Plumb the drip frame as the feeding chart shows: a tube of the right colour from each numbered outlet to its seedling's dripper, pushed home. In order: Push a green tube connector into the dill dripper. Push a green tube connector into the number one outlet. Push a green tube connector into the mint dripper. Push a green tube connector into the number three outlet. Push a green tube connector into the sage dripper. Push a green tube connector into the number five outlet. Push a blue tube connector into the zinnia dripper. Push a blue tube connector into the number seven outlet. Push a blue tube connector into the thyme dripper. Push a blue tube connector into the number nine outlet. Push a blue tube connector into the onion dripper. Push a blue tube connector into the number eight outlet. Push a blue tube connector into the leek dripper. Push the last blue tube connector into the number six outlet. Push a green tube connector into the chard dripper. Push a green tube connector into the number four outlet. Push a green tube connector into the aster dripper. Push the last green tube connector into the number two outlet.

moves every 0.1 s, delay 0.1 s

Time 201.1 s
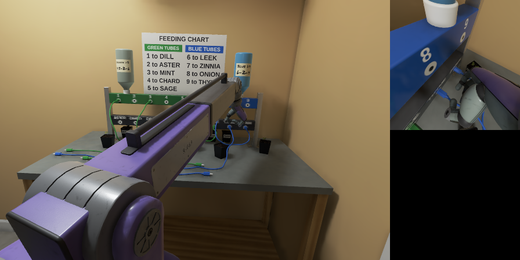C516 R546567504464587533593533514008t517528604i518567605m506535586r492531577l482531569e528519457

R504497453502483496500m500501500
R504501452502483496500
R503504452502482496500
R504506451503482496500
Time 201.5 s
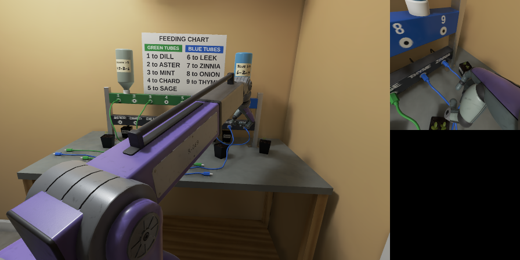C516 R549565484462588527589528536008t517528604i518567605m506536587r492532578l482532570e532520436

R504507449503483497500
R504509447503482497500
R504510449503482497500
R503511451503483497500
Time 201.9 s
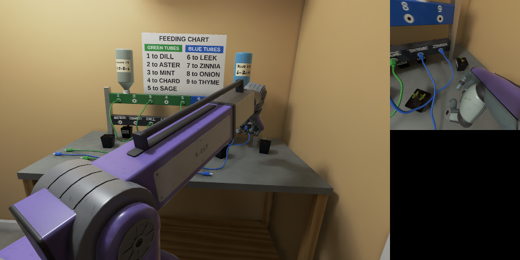C516 R551569463461589521578520559008t517528604i518567605m506536587r492532578l482532570e536524413

R502511453504483498500
R501512456504482498500
R501513457504482498500
R501514458504482499500
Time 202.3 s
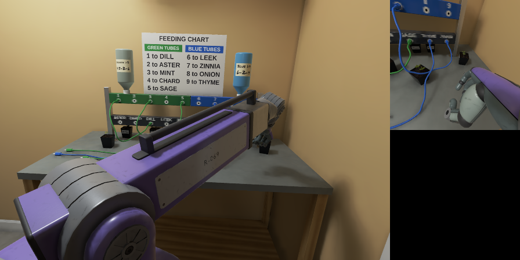C516 R552574443459590516561513578008t517528604i518567605m506536587r492532578l482532570e541531393

R501514457504482499500
R501515454504483499500
R501515452503485500500
R501512457502488500500
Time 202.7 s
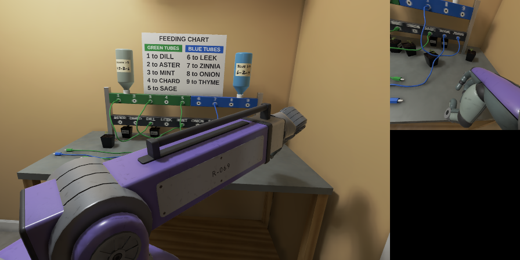C516 R553580424458590512539506592008t517528604i518567605m506536587r492532578l482532570e547538376

R501509467501493500500
R501505481500497500500
hold
hold
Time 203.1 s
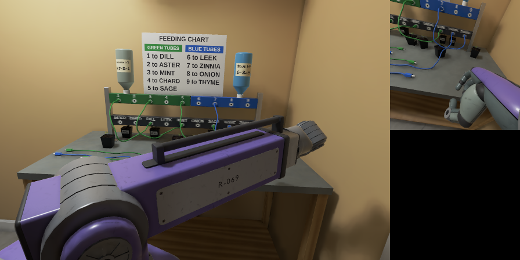C516 R554584410457590510528503596008t517528604i518567605m506536587r492532578l482532570e549542365

R500499500
hold
B500506500
B500516500
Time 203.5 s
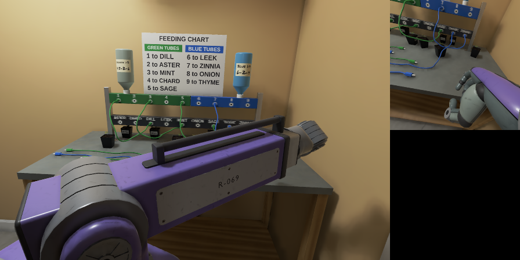C516 R554584410457590509528504596008t517528604i518567605m506536587r492532578l482532570e550542365

B500528500
B501538500
B501548501
B500555501
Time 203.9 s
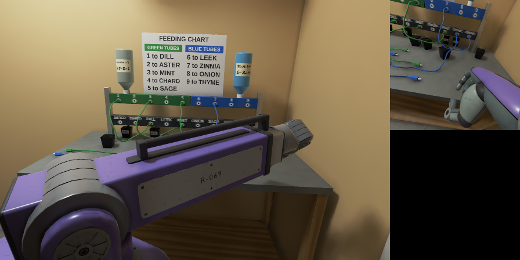C516 R544584415456590509528504596008t517528604i518567605m506536587r492532578l482532570e540542370

B500562501
B501564500
B501567500
B501566501
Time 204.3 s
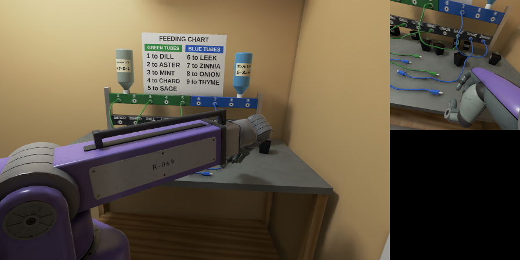C516 R521584426457590509528504596008t517528604i518567605m506536587r492532578l482532570e517542381

B501564501
B500560501
B500553500
B500545500
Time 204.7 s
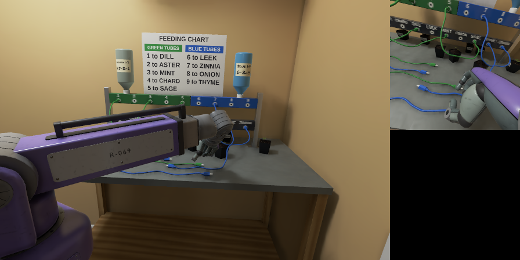C516 R496584438457590509527504596008t517528604i518567605m506536587r492532578l482532570e492542393

B501535500
B500525501
B500513500
hold
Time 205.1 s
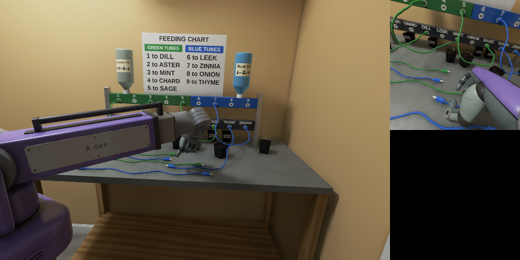C516 R482584445457590509527504596008t517528604i518567605m506536587r492532578l482532570e478542400

hold
hold
hold
R500503502501497500500
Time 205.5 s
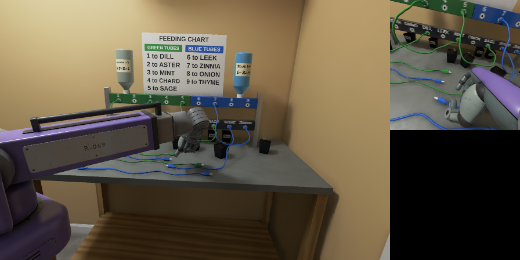C516 R481584445457590509528504596008t517528604i518567605m506536587r492532578l482532570e477542400

R500507505502495499500
R500507506503494499500
R499506505503495499500
hold
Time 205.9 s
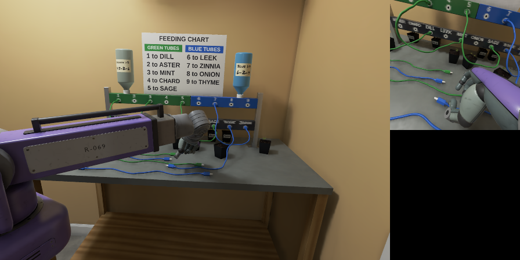C516 R481587447457590509521501598008t517528604i518567605m506536587r492532578l482532570e479545402

R500501501500499500500
hold
hold
hold
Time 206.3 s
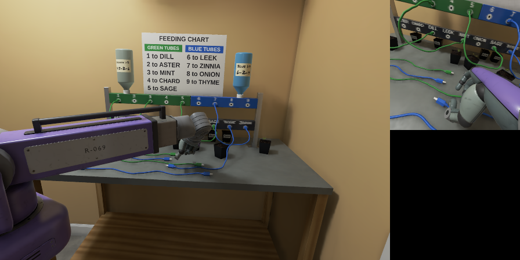C516 R481588448457590508519500598008t517528604i518567605m506536587r492532578l482532570e480545403

hold
hold
R499500500
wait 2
R500499500
hold
R498503499
R495510499
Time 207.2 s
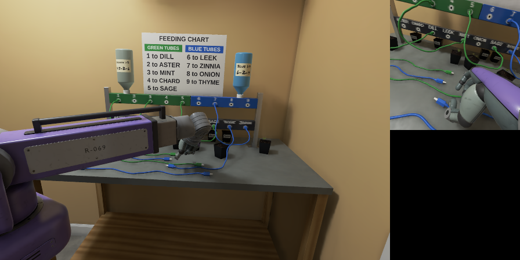C516 R481588448457590508519500598008t517528604i518567605m506536587r492532578l482532570e479545403

R490519500
R486527501
R486527502
R491519501
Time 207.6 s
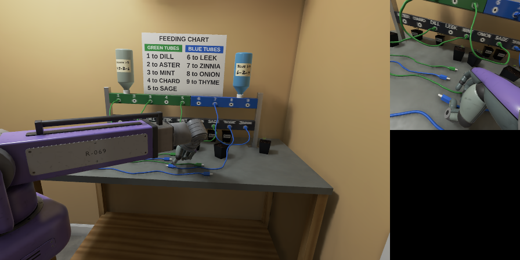C516 R477596448457590508519500598008t517528604i518567605m506536587r492532578l482532570e476552402

R496511500
R498507500
hold
hold
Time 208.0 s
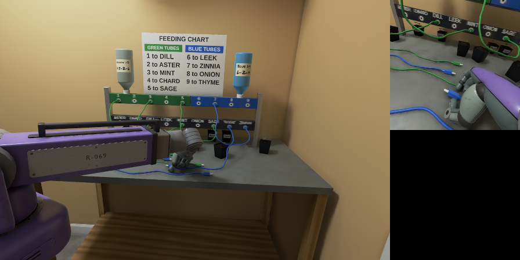C516 R474602449457590508519500598008t517528604i518567605m506536587r492532578l482532570e473557403

hold
R500501499t500503500i500497500
Rt500505500i500496500
Ri500496500
Ri500496500
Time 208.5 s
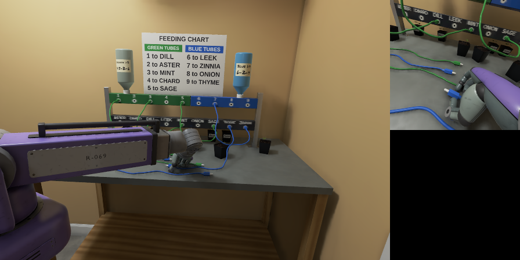C516 R474602449457590508519500598003t518532604i518564604m506536587r492532578l482532570e473557403

Rt500502500i501496499
Ri501496499
Rt500501499
Rt501509495i502490494m500499497r500499497l501500498
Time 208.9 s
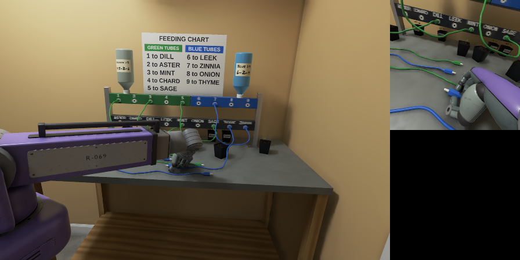C516 R474602448457590508519500598000t518533604i519561604m506536587r492532578l482532570e473557403

Rt501516491i503484489m501498496r500499496l502499496
Rt501514493i502486491m501498496r500499496
Rt501511496i501490495m500498496r500499496l502499496
Rt501509496i500492496m500498496r500499496l501499496
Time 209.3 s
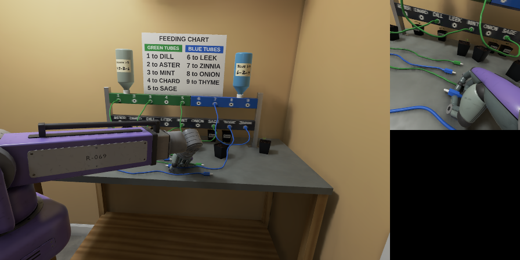C516 R474603448457590508519500598000t518535603i521559603m507535583r492531575l483531566e473557403

Rm500499496r500499496l501499496
Rt501511494i502489494m500499496r500499496l501499496
Rt502512493i503487492m500499496r500499496l501500497
Rt502514491i503485490m500499496r500499496
Rt502516490i504483489m500499496r500499496l500501498
